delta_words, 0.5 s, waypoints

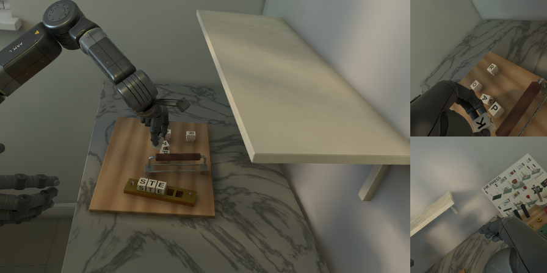R -215 342 371, 51 34 79, 84 1 -54, 96, tips 15 -12 123, 21 106 124, 4 106 125, -13 107 122, -28 104 102. L -60 561 771, 4 100 -1, -20 0 -98, 17, tips 15 -30 124, 24 -63 125, 6 -62 125, -10 -42 56, -22 -42 51. Base. Camera 691, 7 57 82, 99 -13 0

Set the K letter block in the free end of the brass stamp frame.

R right 0 tipaway 0 L right 28 down 5 near 39 tipaway 2 cw 34 close 15t502481494i499508497m500509496r500500501l500500500 B500500500
